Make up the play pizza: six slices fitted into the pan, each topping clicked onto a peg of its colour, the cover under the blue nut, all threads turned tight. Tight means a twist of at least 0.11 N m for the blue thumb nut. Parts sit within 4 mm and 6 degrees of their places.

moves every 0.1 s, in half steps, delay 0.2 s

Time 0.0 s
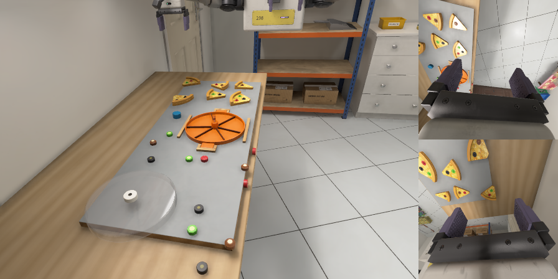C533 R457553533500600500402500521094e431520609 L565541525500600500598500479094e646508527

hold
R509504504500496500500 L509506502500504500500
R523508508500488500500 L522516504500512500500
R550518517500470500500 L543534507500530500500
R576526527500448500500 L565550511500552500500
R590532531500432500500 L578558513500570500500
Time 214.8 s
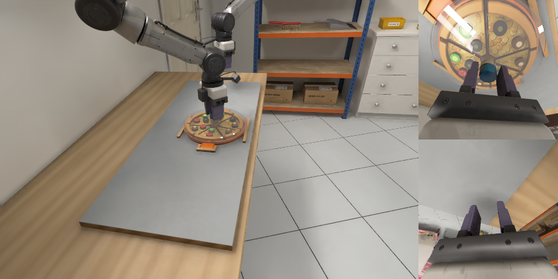C533 R507596539500600500459500591035e561510584 L493608446500600500548500412038e432515421

hold
L501500502500466500500
L501500502500430500500
L501502498499406498500
L500500500500394500500e519562405
L500500500500386500500e537578386
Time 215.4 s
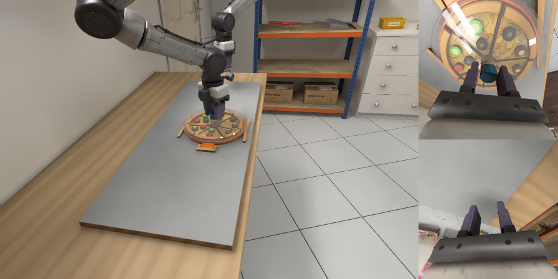C533 R507596539500600500459500591035e561510584 L494608446500600500580500440038e432521411

L499502498500386500500
L499502498501386502500
L498500501501386502500e553552429
L500500500500386500500
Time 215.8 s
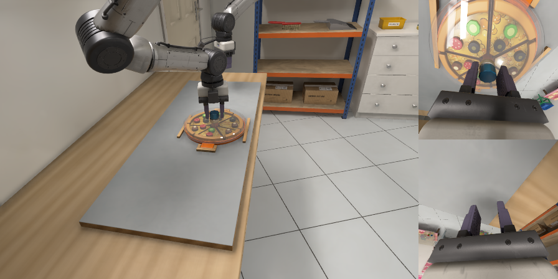C533 R507596538500600500459500591035e561510584 L493608446500600500598500521038e440535390

L501502498500386500500
L500502500501386502500
L501500502501386502500
L502500501500386500500
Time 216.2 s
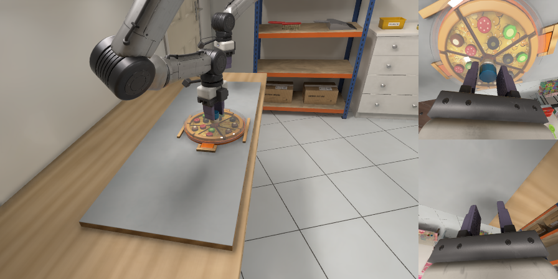C533 R507596539500600500459500591035e561510584 L493608446500600500557500582038e449543380

L500500500500386500500
L500500500501386502500
L500500500501384502500
L500500500500384500500
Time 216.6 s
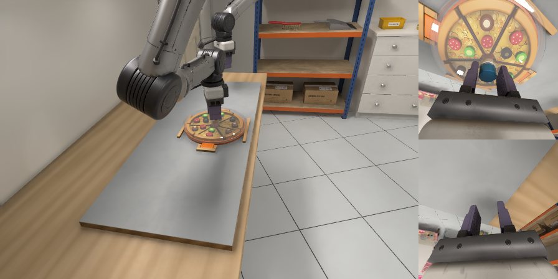C533 R507596539500600500459500591035e561510584 L493608446500600500466500594038e468553369

L500500500500386500500
L500500500501386502500
L502500501501386502500
L502500501500386500500
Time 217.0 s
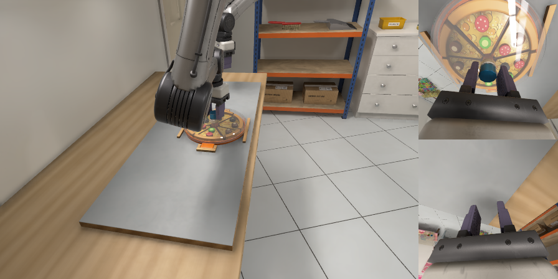C533 R507596539500600500459500591035e561510584 L493608446500600500406500535038e485558365

L500500500500386500500
L500500500501386502500
L500500500501386502500
L501500502500386500500
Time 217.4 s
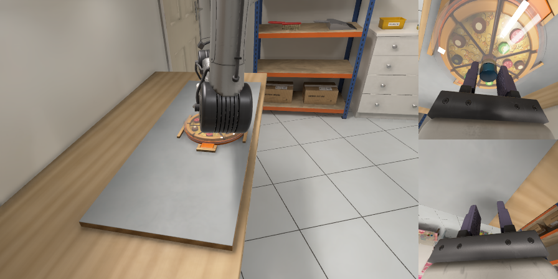C533 R507596539500600500459500591035e561510584 L493608446500600500412500452038e505561365

L501500502500386500500
L501500502500386500500e593494536
L500500500501386502500
L500500500499386502500
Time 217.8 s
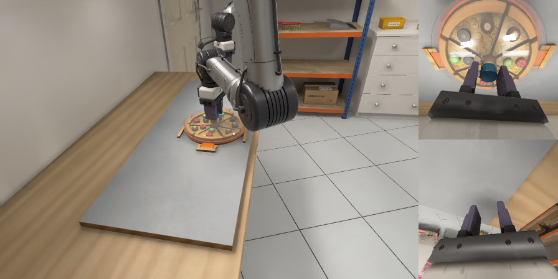C533 R507596539500600500459500591035e561510584 L494608446501600500479500402038e526561371

L501498502500386500500e589480560
L501498504500386500500
L499500502501386502500e573472567
L501500502501384502500e564468565
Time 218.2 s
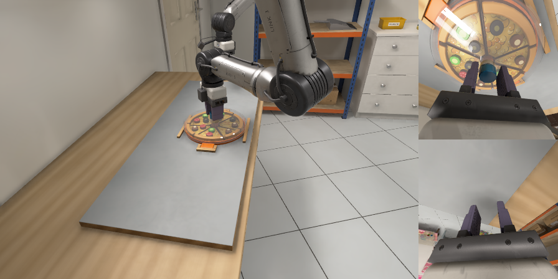C533 R507596539500600500459500591035e561510584 L494608446501600500559500419038e545556383

L500498500501388502500e540478545
L498498501500402500500e516490520
L498500501498420501494e505496509
L498500501500452500500
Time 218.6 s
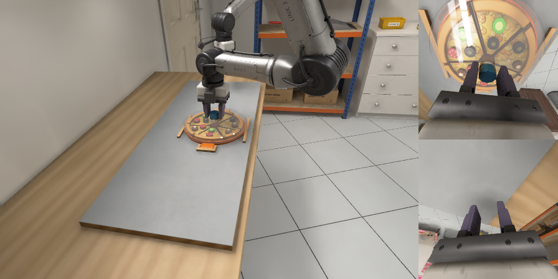C533 R507596539500600500459500591035e561510584 L494608446500600500599500488038e555552393

L501500502500482500500
hold
hold
L500500500500502500494
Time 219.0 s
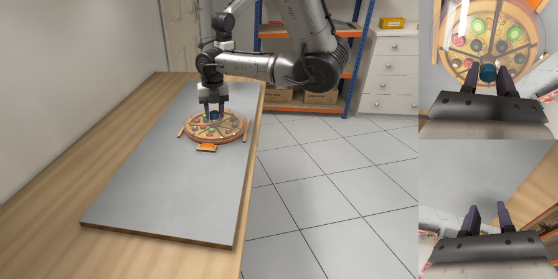C533 R507596539500600500459500591035e561510584 L493608446500600500599500510032e556551394

hold
L500500500500500500494
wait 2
L500500500500534500500e477514471
L500500500500570500500
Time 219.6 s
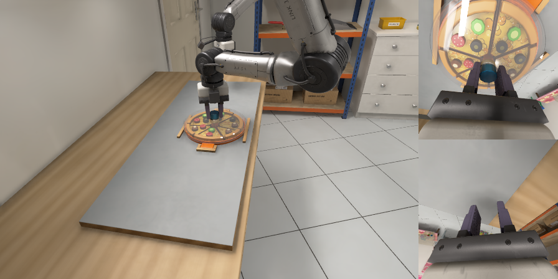C533 R507596539500600500459500591035e561510584 L493608446500600500600500510031e556551394

L498500499500594500500e438532432
L500500500500606500500
L500500500500612500500e412528431
L500500500500616500500
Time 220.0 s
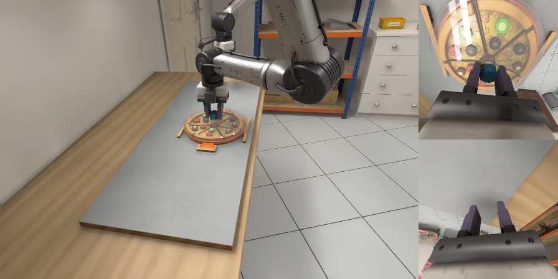C533 R507596539500600500459500591035e561510584 L493608446500600500590500457031e543557381

L498500501500616500500
L500500500500614500500e402512453
L500500500500614500500
L498500501500616500500
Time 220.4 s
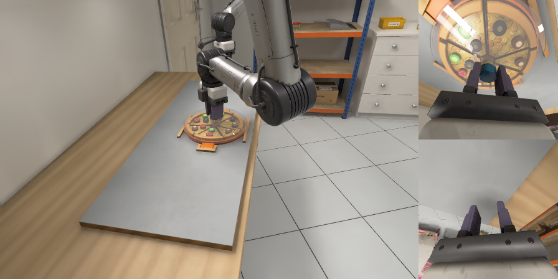C533 R507596539500600500459500591035e561510584 L494608446500600500537500407031e528560372

L500500500500616500500
L500500500499614498500
L500500500499614498500e400490491
L498500501500614500500
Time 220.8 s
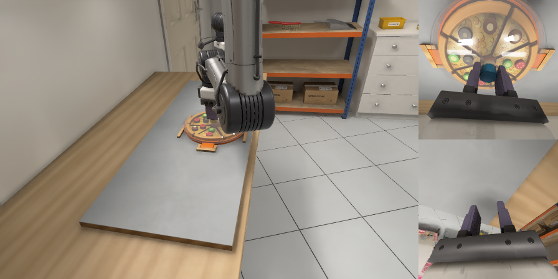C533 R507596539500600500459500591035e561510584 L494608446499600500454500411031e508561365

L498500501500616500500
L501500502500616500500
L501500502500614500500
L501500502500614500500
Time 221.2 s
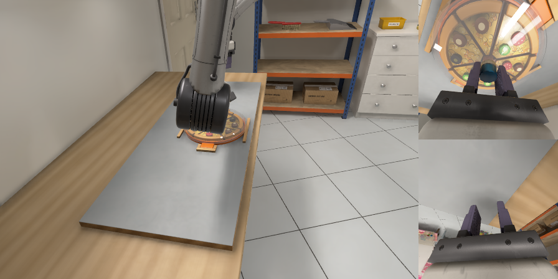C533 R507596539500600500459500591035e561510584 L493608446500600500403500476031e487558364

L501502502500616500500
L500502500500616500500
L500502500500614500500e420466535
L500502500500614500500
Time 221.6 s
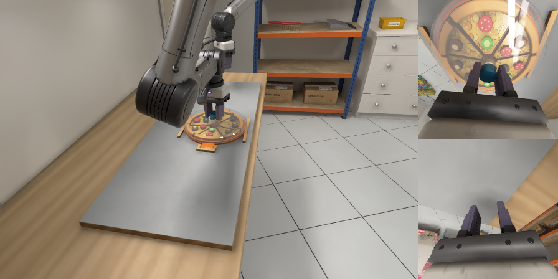C533 R507596538500600500459500591035e561510584 L493608446500600500425500566031e466552370

L500502500500614500500
L500502500500614500500
L500502500500616500500
L500502500500616500500
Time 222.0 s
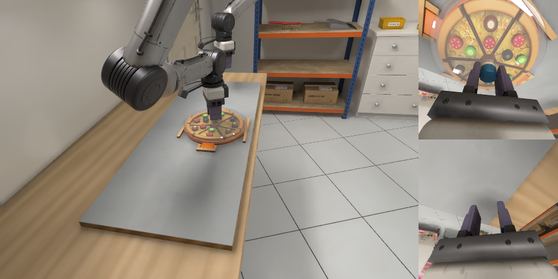C533 R507596539500600500459500591035e561510584 L493608446500600500490500599031e454546376

L500502500500614500500
L500502500500614500500
L500502500500616500500
L500502500500614500500e477470544
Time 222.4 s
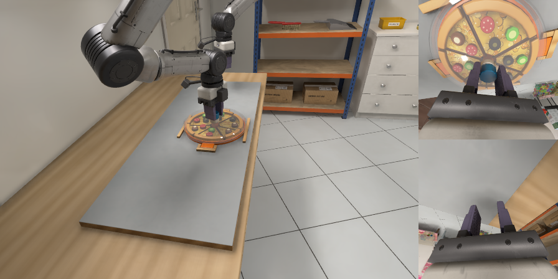C533 R507596539500600500459500591035e561510584 L493609446500600500576500565031e439534392

L500502500500614500500e488484524
L502502499500614500500
L502502501502616499500e478454570
L501502502502614499500
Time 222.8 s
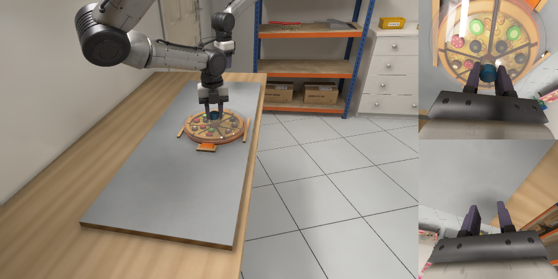C533 R507596539500600500459500591035e561510584 L493609446500600500600500496031e436529399

L501502502500600500500
L501502502500582500510
L501502502500548500507
L501502502500518500500
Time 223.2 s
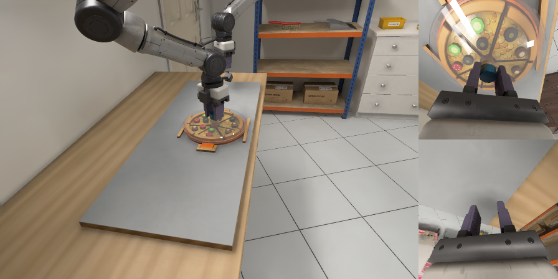C533 R507596539500600500459500591035e561510584 L493609446500600500560500420031e432516418

hold
hold
hold
hold
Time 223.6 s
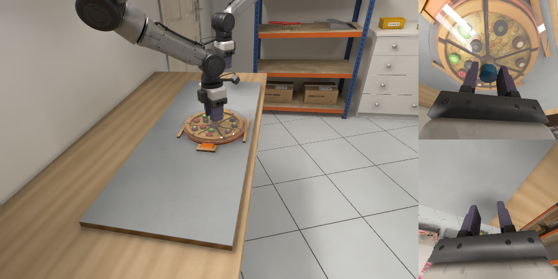C533 R507596539500600500459500591035e561510584 L493609446500600500547500412038e432515421

hold
L502500501
hold
hold
hold
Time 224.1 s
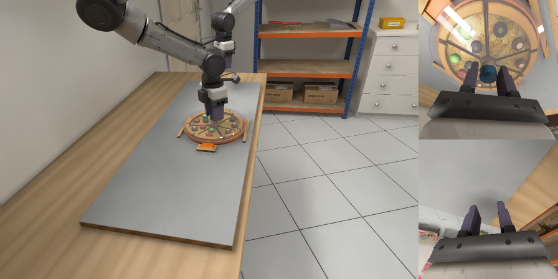C533 R507596539500600500459500591035e561510584 L494609446500600500548500412038e432515421

L500500500500466500500e499520467
L500500500500430500500
L501500498500406500500
L500500500500394500500e519558412
L501500502500388500500e537576388
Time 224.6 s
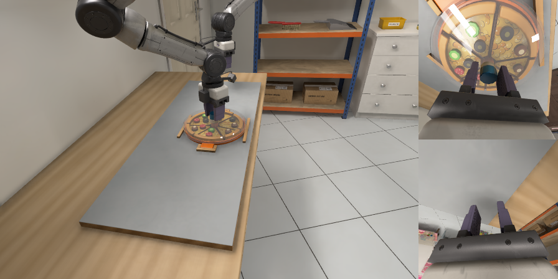C533 R507596539500600500459500591035e561510584 L494609446500600500568500427038e432519414

L499500498500386500500
L501502496501384502500e552562413
L498502501501386502500
L500502500500386500500
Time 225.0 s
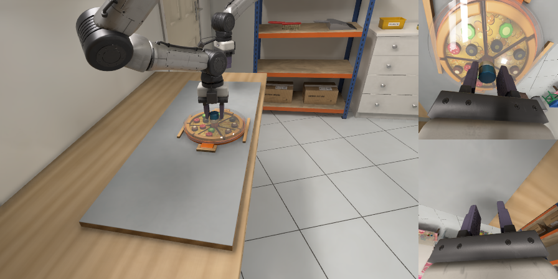C533 R507596538500600500459500591035e561510584 L494609446501600500600499500038e439533394

L500500500500386500500
L500500500501386502500
L500500500501384502500
L502500501500384500500
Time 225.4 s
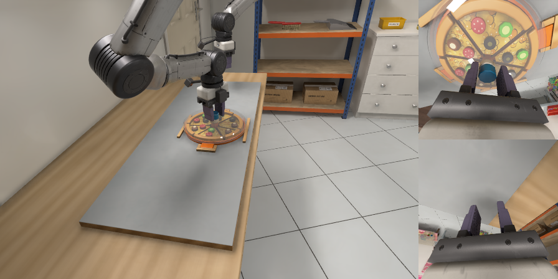C533 R507596539500600500459500591035e561510584 L493609446501600500557500582038e453545377

L502500499500386500500
L500502500501386502500
L500502500501386502500
L500500500500386500500
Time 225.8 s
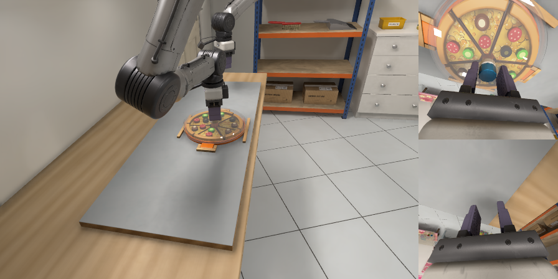C533 R507596539500600500459500591035e561510584 L494609446500600500476500597038e469553369

L500500500500386500500
L501500502500386500500
L501500502500386500500
L500500500501386502500
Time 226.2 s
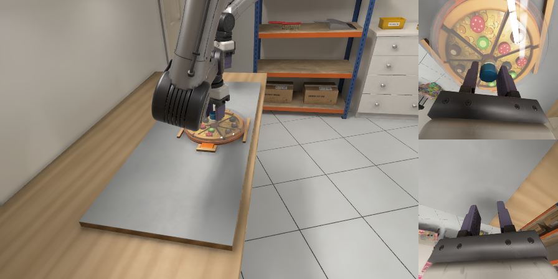C533 R507596539500600500459500591035e561510584 L494609446500600500411500545038e486558365

L500500500499386502500
L502500499500384500500
L501500502500386500500
L500500500501386502500
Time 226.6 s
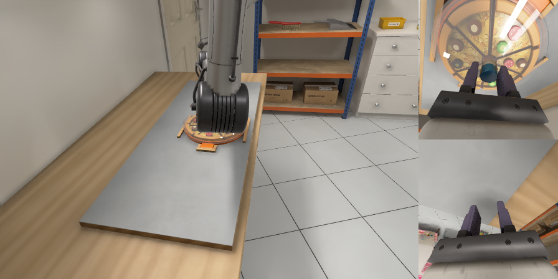C533 R507596538500600500459500591035e561510584 L494609446500600500404500472038e501561365

L501500502501386502500
L501500502500386500500
L501500502500386500500
L500500500501386502500e589484552
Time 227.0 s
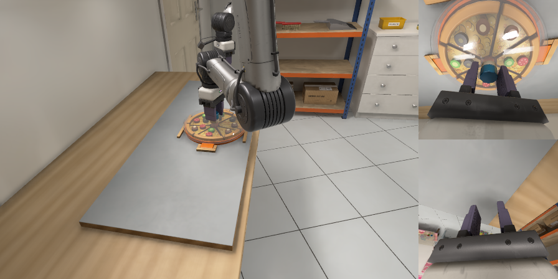C533 R507596539500600500459500591035e561510584 L494609446500600500468500405038e527560372

L500498500501386502500
L499498502500386500500
L501498504500386500500e568472566
L501500502499386502500e555472562
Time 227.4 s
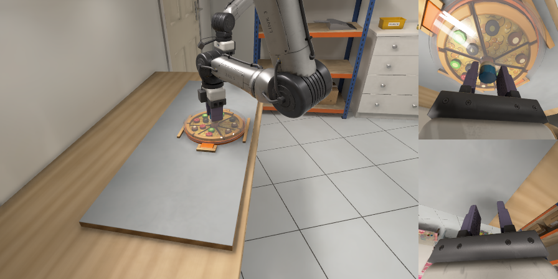C533 R507596538500600500459500591035e561510584 L494609446500600500551500414038e547556385

L498500501499388502500e532482539
L499500502500400500500e510492514
L498498501500418500494e503498503
L500498500501452502500
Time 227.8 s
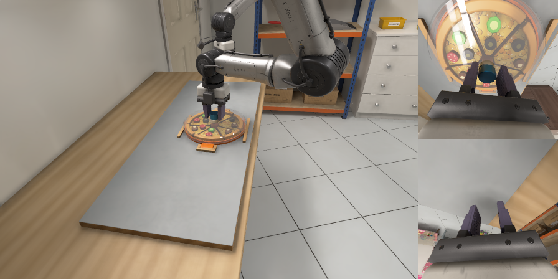C533 R507596539500600500459500591035e561510584 L494609446500600500598500480038e555552393

Le502500499
L500500500500498500500
L498500499500500500494
L500500500500500500494
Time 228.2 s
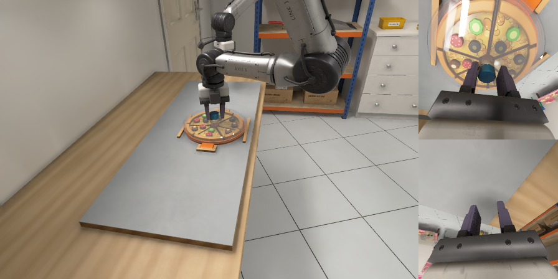C533 R507596539500600500459500591035e561510584 L494609446500600500600500509035e555551393

hold
L500500500500500500494
hold
hold
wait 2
